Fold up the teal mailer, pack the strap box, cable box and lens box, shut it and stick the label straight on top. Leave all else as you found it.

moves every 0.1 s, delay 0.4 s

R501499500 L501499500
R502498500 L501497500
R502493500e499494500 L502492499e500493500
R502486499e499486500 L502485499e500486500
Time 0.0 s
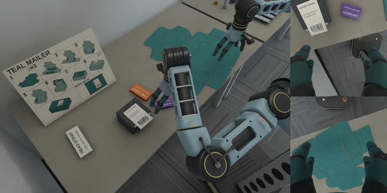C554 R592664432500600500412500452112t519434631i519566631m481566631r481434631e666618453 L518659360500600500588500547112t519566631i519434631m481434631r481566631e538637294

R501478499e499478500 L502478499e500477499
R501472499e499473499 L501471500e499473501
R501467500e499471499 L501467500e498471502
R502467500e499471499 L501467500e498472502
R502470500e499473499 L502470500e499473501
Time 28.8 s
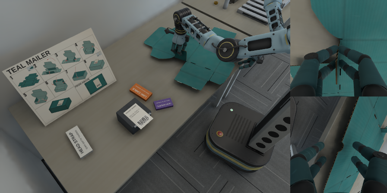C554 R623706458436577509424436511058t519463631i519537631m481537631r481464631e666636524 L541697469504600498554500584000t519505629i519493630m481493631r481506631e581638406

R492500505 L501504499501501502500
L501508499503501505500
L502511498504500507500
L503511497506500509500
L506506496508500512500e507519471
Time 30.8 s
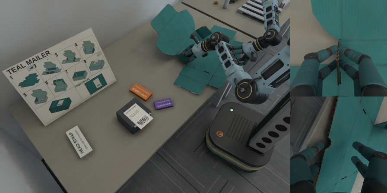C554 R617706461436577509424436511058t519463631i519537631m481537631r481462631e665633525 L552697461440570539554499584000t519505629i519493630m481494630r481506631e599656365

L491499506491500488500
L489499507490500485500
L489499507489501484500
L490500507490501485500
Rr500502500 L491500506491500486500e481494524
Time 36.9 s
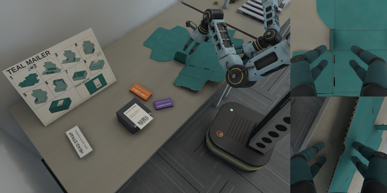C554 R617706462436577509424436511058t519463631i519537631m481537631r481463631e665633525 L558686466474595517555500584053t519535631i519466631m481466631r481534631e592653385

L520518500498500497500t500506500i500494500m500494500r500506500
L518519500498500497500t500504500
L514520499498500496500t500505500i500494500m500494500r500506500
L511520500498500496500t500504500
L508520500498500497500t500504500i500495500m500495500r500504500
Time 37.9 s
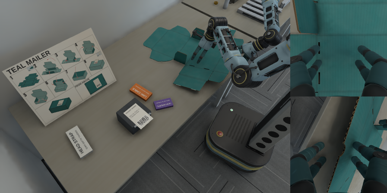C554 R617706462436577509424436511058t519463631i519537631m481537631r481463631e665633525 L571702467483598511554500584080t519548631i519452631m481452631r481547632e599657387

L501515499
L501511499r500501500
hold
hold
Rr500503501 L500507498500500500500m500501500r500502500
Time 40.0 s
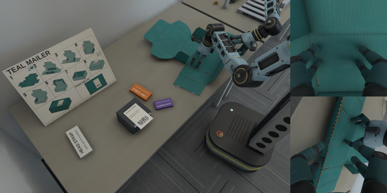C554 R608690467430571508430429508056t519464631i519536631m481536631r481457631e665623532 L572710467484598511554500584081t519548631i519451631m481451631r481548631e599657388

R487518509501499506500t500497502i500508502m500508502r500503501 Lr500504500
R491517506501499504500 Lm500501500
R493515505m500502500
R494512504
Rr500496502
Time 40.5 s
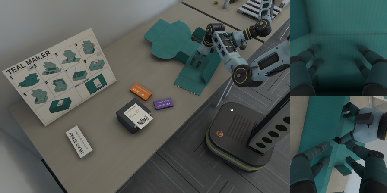C554 R597694475419558510442419507040t519470631i519527630m481527631r481469631e667625532 L572710467484598510554500584081t519548631i519451631m481451632r481548631e599657388

R495505502r500493503
Rr500490504 Lm500502501
Rr500488504 Lr500502500
Rr500487504
Rr500485504 Lm500503501
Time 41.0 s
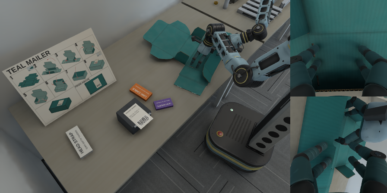C554 R596697476418557510444418506043t519470631i519530631m481530631r481478629e667627531 L572710467484598511554500584081t519548631i519451631m481451631r481550631e599657388

Rr500484504 Lm500503500
Rr500483504 Lr500501500
Rr500481503
Rr500480503
Rr500479503 Lm500503501
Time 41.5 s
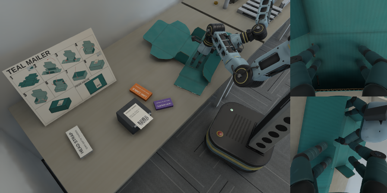C554 R596697476418557510444418506043t519470631i519530631m481530631r481477630e667627531 L572710467484598511555500584081t519548631i519451631m481451631r481550631e599657388

Rr500478503
Rr500477503 Lr500500501
Rr500476502
Rr500475502
Rr500474502 Lr500499500
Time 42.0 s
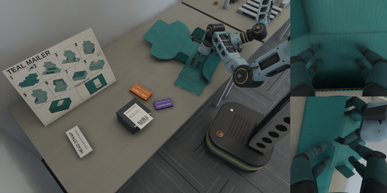C554 R596697476418557510444418506043t519470631i519530631m481530631r481476630e667627531 L572710467484598511555500584081t519548631i519451631m481451631r481550631e599657388

Rr500473502 Lm500504501
Rr500472501
Rr500471501 Lm500504502
Rr500470501
Lr500498501
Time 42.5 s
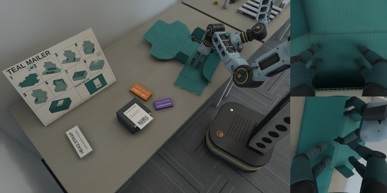C554 R596697476418556510444417505043t519470631i519530631m481530631r481475631e667627531 L572710467484598511555500584081t519548631i519451631m481451631r481550631e599657388

Rr500469500
Rr500468500
Rr500468500 Lm500505501
Rr500467499
Lr500497501
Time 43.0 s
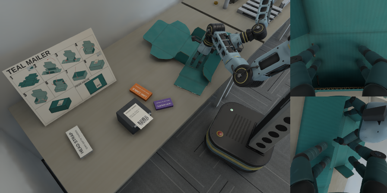C554 R596697476418556510444417505043t519470631i519530631m481530631r481474631e667627531 L572710467484598510555500584081t519548631i519451631m481451631r481550631e599657388

Rr500466499
hold
Rr500466499
Rr500465498 Lm500505500r500496501
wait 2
Rr500465498
Rr500464498
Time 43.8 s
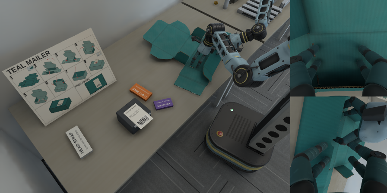C554 R596697477418556510444417505043t519470631i519530631m481530631r481472631e667627531 L572710467484598510555500584081t519548631i519451631m481451631r481550631e599657388

Lm500506501r500495501
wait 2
R503495498498500498500t500497500i500503500m500503500r500460496e499494502
R507484494498500495500t500496499i500504500r500459495e498488505
R508475493497500492500m500503500r500464494e498482508 Lr500494501
R507472492497500489500t500500499i500501500m500501500r500492498e495479508
R507471492498500484500t500501500r500514502 Lm500507502
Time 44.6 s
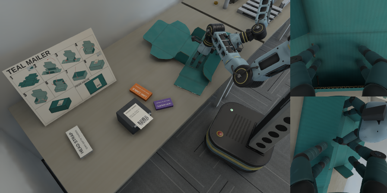C554 R596696476418557510444418505044t519470631i519530631m481531631r481466632e667626531 L572710467484598511555500584081t519548631i519451631m481451631r481550631e599657388

R507473492498500481500t500502501i500498500m500499500r500520504
R510478496496500479500r500519503
R513484502494501480500t500500501i500499500r500504501
R518493521491504483500t500507499i500490499m500489499r500510501 Lr500494501
R524502538488506487500i500489498m500488498r500510500e547477522 Lm500508501
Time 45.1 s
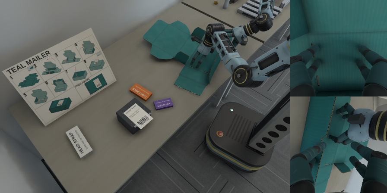C554 R599685473430571508430429508049t519468631i519532631m481533631r481446630e664617534 L572710467484598510555500584081t519548631i519451631m481450631r481549631e599657388

R534508545486508490500t500499500i500502500m500501500r500504500e565481522
R545511540485508491500r500510500e573485516 Lr500493501
R553514530485508492500e574488509
R557516523486508493500m500504501e575493500
R558519519487508493500m500502500e575496493
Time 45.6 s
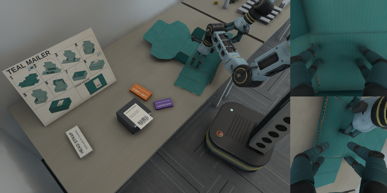C554 R608683483448586500416449521035t519473631i519524630m481524630r481460631e677607541 L572710467484598510555500584081t519548631i519451631m481451631r481549631e599657388

R557521517487508492500t500499500e570498486 Lm500509501
R552524514486508491500e556496485
R543527511485509491500i500501500m500501500e538497487
R529532506484509491500e513501495 Lr500493501
R517535502485509491500 Lm500510501
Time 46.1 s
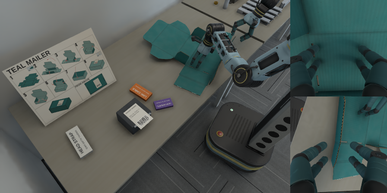C554 R632690494457589487415465540047t519469631i519532631m481531631r481468631e709604541 L572710467484598510555500584081t519548631i519451631m481450631r481549631e599657388

R508527499490506494500
hold
hold
Lm500511501
Lr500492501
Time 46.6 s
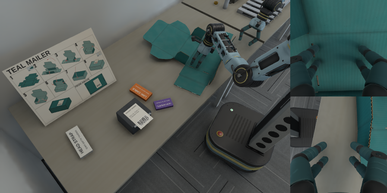C554 R645703497465590472418486556048t519468631i519532631m481532631r481468631e716605539 L572710467484598510555500584081t519548631i519451631m481450631r481549631e599657388

hold
hold
hold
R498500499 Lm500512501
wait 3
R490503509500499500500
R481505517500498500500
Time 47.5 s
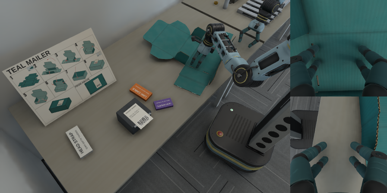C554 R645704496466590472419487557048t519468631i519532631m481532631r481468631e715605539 L572710467484598510555500584081t519548631i519451631m481450631r481549631e599657388

R472502522 Lm500513501
R468498520 Lr500491501
R464496514500499500500
R462495508
R461496500
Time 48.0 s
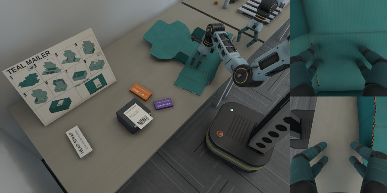C554 R642705500466590471418487556048t519468631i519532631m481532631r481468631e711606540 L572710467484598510555500584081t519548631i519451631m481450631r481549631e599657388

R463497492e464505503
R466497483 Lm500514501
R471497476t500501500i500502501m500499500
R477498472
R484500472i500501501r500501500
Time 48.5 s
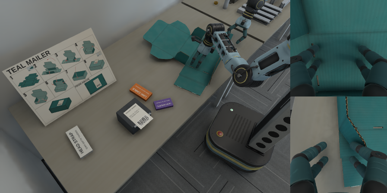C554 R626704504467590470417488555046t519468631i519531631m481532631r481468631e698607543 L572710467484598510555500584081t519548631i519451631m481450631r481549631e599657388

R489500476t500505499i500492499m500493499r500508499 Lr500490501
R494500480t500510498i500484497m500486497r500515497 Lm500514501
R496500484t500514497i500478494m500479495r500522494
R497500485500500500500t500514496i500478493m500479494r500521493
R498500487t500508497i500488496m500489496r500514495 Lm500515501
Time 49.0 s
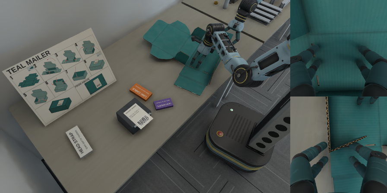C554 R615703495467590471417487555047t519469631i519532631m481531631r481468631e687611542 L572710467484598510555500584081t519548631i519451631m481451631r481549631e599657388

R499500488t500503499i500496499
R499500490t500497501i500501500m500503501r500503499 Lr500490501
R500500490t500494504i500512505m500512506r500491505
Ri500514506r500489506
Ri500513505r500489505
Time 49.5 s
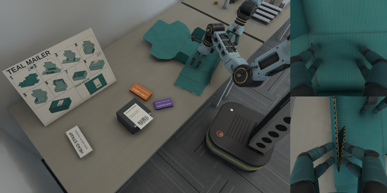C554 R614704488467590471417488555009t519485627i519510626m481509625r481486627e685613541 L572710467484598510555500584081t519548631i519451631m481451631r481549631e599657388

Ri500509503r500496502 Lr500489501
Rr500501499
Ri500501500
Ri500498500 Lm500515501
Rt500498500i500499499m500503500r500498500
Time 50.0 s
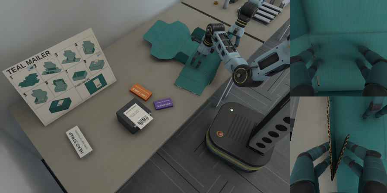C554 R614703485467590471417487555030t519479631i519525632m481519631r481477632e684614541 L572710467484598510555500584081t519548631i519451631m481451631r481549631e599657388

R499499503m500504500
R498497508t500498500i500499499m500503500
R498495512t500496500i500502499m500504500r500496500 Lr500488502
R498494514t500498500i500500499m500502500r500497500 Lm500516502
R500493515t500494500i500504499m500506500r500494500e504489503
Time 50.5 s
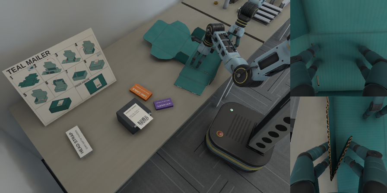C554 R614704485467590471417487555033t519478631i519527633m481521631r481478631e684614541 L572710467484598510555500584081t519548631i519451631m481451631r481549631e599657388

R502492517t500497500i500501499m500503500r500497500 Lr500488501
R505489518t500493499i500504499m500507500r500493499
R506487518t500494499i500503500m500505500r500494499 Lm500515501
R506478515i500502500r500496500
R504467512t501500500r500499500 Lr500488501
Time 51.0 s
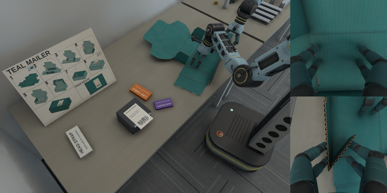C554 R614701491467590471417487555043t519471631i519529631m481527631r481472631e687610542 L572710467484598510555500584081t519548631i519451631m481451631r481549631e599657388

R503462509499501499500t500502500i500497500m500497500r500503500
R502463508498503498500t500507500i500492499m500492499r500509499 Li500500499m500513500r500490500
R500475509495508495500t500502500i500501500m500501500r500500501 L501495497m500508500r500493500
R499489511491513493500i500504500m500504500r500497500 L503479494500500500500t500497500i500502500m500507500r500494500
R498500513489516491500 L501471489499500498500t500496500i500506500r500495500
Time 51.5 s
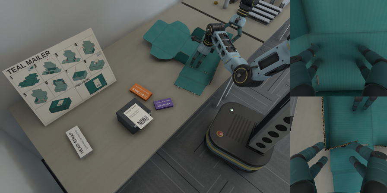C554 R616692498467590471418487555051t519465631i519532631m481532631r481467631e695604543 L572710467484598510555500584081t519548631i519451631m481451632r481549631e599657388

R499504514488517490500t500498500r500497500 L496473483498499496500t500490500i500514500m500508500r500491500
R499505514488518490500m500502500 L491482480497499495500t500498500i500502500m500499500r500499500
R498505514488518490500i500501500r500499500 L488487480496499494500t500496500i500505500m500506499r500494500
R498506515488518490500i500501500 L485490481496499494500t500499500i500499500m500499500r500501500
R498506515488518491500m500501500r500499500e495501500 L483491483496499494500t500498500i500503500m500502500r500498500e486493498
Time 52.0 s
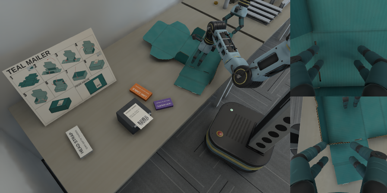C554 R616685503470589466427501568049t519467631i519532631m481532631r481467631e698602543 L572704465486599509554500584074t519545631i519455631m481458631r481543631e599657386

R498506515489518491500i500501500 L482492486496499493500t500497500i500505500m500504500r500496500
R498506515489518491500t500499500i500502500m500501500r500499500 L481492488496499493500t500499500i500501500m500501500r500499500
R499506515489518490500m500501500 L481492491496499493500t500498500i500502500m500502500r500498500
R499506515488518490500r500499500 L482491494496499494500t500490499i500514498m500514498r500486498
R499506515488518490500m500501500 L483491498496499494500t500495500i500505500m500504500r500496500
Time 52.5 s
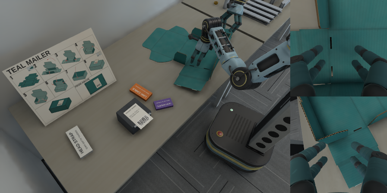C554 R616687510472586457449525583051t519466631i519534631m481534631r481466631e697603543 L566699457494600504553500585064t519540631i519460631m481462631r481538631e594655384

R499506514488518490500t500499500i500501500m500501500r500499500 L482491501496499494500t500495500i500505500m500504500r500496500
R499506514488518491500 L480492506496499494500t500497500i500503500m500503500r500497500
R498505515489518491500m500502500r500499500 L478492510496499494500t500499500i500501500m500501500r500499500
R498505515489518491500r500499500 L475492514496499494500t500498500m500501500r500499500
R499506514488518490500t500499500i500501500 L472492518496499494500t500492499i500512498m500513498r500487498
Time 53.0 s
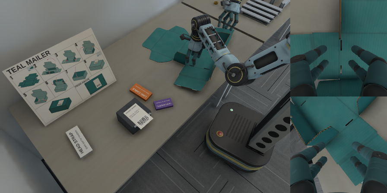C554 R615690517472582450478546586054t519465631i519535631m481535631r481465631e695605543 L558695455504600498552499585047t519533631i519469630m481470631r481530631e589651388

R499506514488518490500r500499500 L469492520496499494500t500495500i500504500m500504500r500496500
R499506514488518490500t500499500i500501500r500499500 L469491520497499495500t500496500i500503500
R499506515489518491500i500501500 L478492514498500496500t500495499i500507499m500507498r500493498
R499506514489517491500r500499500 L488494507t500500501i500499501m500499501r500501501
R499509510491513493500 Lt500500501i500499501m500498501r500502501
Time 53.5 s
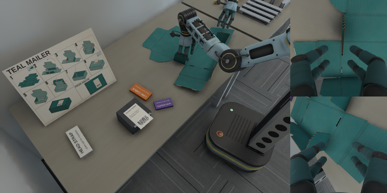C554 R614692523469576443508562578055t519464631i519536631m481536631r481464631e694608543 L548692460515598491550500586035t519527630i519475630m481476630r481524630e582639403

R500514505495508496500
R500518501
R501520499 Lr500501500
R500521499
R501521499
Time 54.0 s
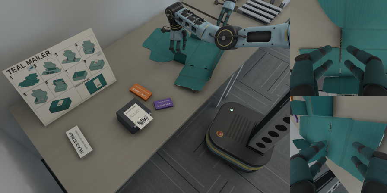C554 R613696529465571438534571562057t519464631i519536631m481536631r481463631e691612542 L541690465520597488550500586031t519524631i519477631m481477631r481523631e579629413

R500516499
hold
hold
Ri500504501m500504501 L501500499
Ri500505501m500505501
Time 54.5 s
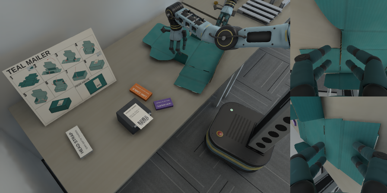C554 R613705530464570438535571561057t519464631i519536631m481536631r481463631e687617540 L541690466519597489550500586032t519524631i519476631m481476631r481524631e579629413

Ri500506501m500506501
Ri500507501m500507501
hold
Ri500508501m500508501 L500500498
Ri500508501m500509501
Ri500509501
Ri500509501m500510501
Ri500510500
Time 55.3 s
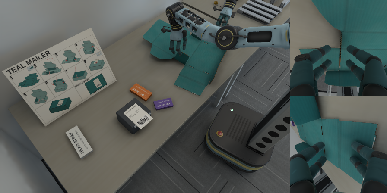C554 R613705530464571439536570561054t519464631i519534631m481534631r481463631e687618540 L541690465519597489550500586032t519524631i519476631m481476631r481524631e579629413

Rm500510500
Ri500511500m500511500
L501502499
Ri500511500m500512500 L502508499
Ri500512500 L503514499
L504518499499500499500
Rm500512500 L505519499
Ri500512500m500512500 L505519499499500499500
Rm500513500 L504517499
Ri500513500 L503511499
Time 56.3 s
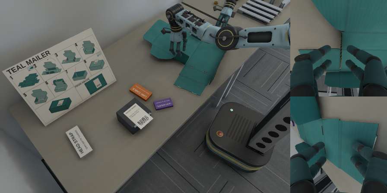C554 R613705530464571439536570561056t519464631i519535631m481535631r481463631e687617540 L541693465520597489550500586032t519524631i519476631m481476631r481524631e579629414

L501505499
Rm500514500
Ri500514500 Lt500494500i500505500m500506500r500495500
hold
Lt500494500i500505500r500495500
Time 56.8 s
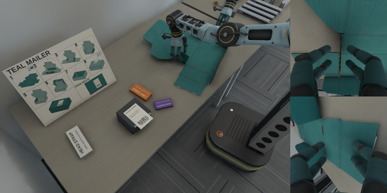C554 R613705530464571439536571561056t519464631i519536631m481536631r481463631e687617540 L543700465521597487550500586032t519524631i519476631m481476631r481524631e581627416

Rm500514500 Lt500494500i500505500m500506500r500495500
Ri500514500m500515500 Lt500494500i500505500m500506500r500495500
Ri500515500 Lt500494500i500505500m500506500r500495500
R501504499 Lt500494500i500505500m500506500r500495500
Lt500494500i500505500m500506500r500495500
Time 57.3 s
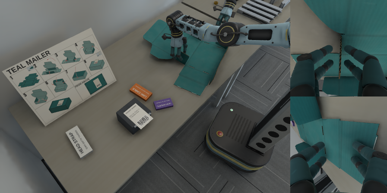C554 R613705529464571439536571561056t519464631i519536631m481536631r481463631e687617540 L543701465521597488550500586021t519518631i519481631m481481631r481519631e581627417

Rm500515500 Lt500494500i500505500m500506500r500495500
Ri500515500 Lt500499500i500505500m500503500r500495500
Li500505500m500501499r500495500
Li500505500r500495500
Ri500515500m500516500 Lt500495498i500503499m500506498r500497499
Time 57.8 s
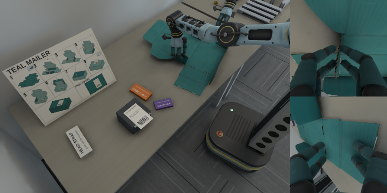C554 R613705529464571439536571561057t519464631i519536631m481536631r481463631e687617540 L543701465521597488550500586005t519509632i519488631m481489632r481512631e581627417

Lt500485493i500516491m500520490r500484491
Lt500477487i500528481m500532481r500472481
Ri500515500 Lt500474484i500532476m500536475r500468476
Lm500535475
L500500499500500500500
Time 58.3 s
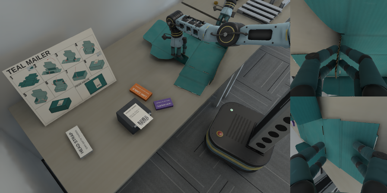C554 R613705529464571439536571561057t519464631i519537631m481537631r481463631e687617540 L543701465521597488550500586000t519509632i519493631m481491631r481507631e581627417

hold
Ri500516499
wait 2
R507493507m500516499
R513483515
R520484527
R522490531i500501500m500502500 L501498499
R517497524i500490500m500490500 L504497497503500505500
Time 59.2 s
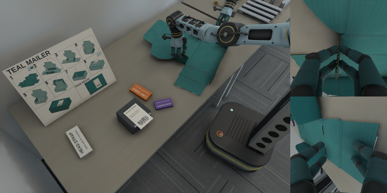C554 R613705529464571439536571561057t519464631i519537631m481537631r481463631e688617540 L543701465521597488551500586000t519507631i519495630m481493631r481505630e581627417

Ri500487500m500487500 L507496495506500511500
L511495491509500515500
Ri500494500m500494500 L513494490511500517500e512542449
L514494490511500518500
L514495492511500518500
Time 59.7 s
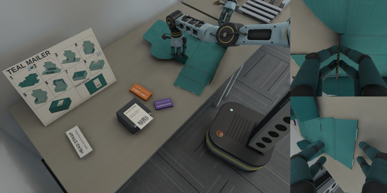C554 R620701540464570439535571561065t519464631i519545631m481545631r481463631e692615541 L543700465518598489551500586000t519507631i519494630m481493631r481505630e581634411

L514496492511500518500
L514497492511500518500t500477486i500532476
L514498491511500519500
L514499491512500519500
L514500491512500519500
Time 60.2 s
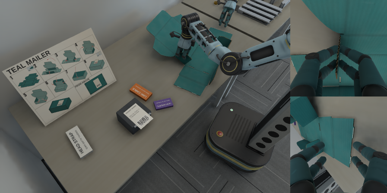C554 R621701541464570439535571561058t519464631i519537631m481538631r481463631e692615541 L547698462492600504550501586000t519507630i519494630m481493631r481505630e587650390

L514501491512501519500
L514502492511501519500
L514503492511500519500e517504467
L514504492512500520500
L513505492512500520500
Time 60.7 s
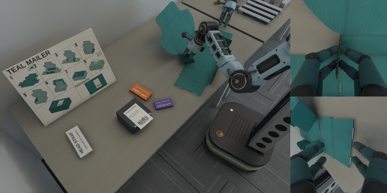C554 R621701541464570439535571561058t519464631i519537631m481537631r481463631e691615541 L552697459465592520550500587000t519507631i519494630m481493631r481505630e596656374

L513507492512500520500
L513508492512500520500e533505479
L513509492512501520500e540506483
L513509492512501520500e544506487
L511508494509501516500e536504492
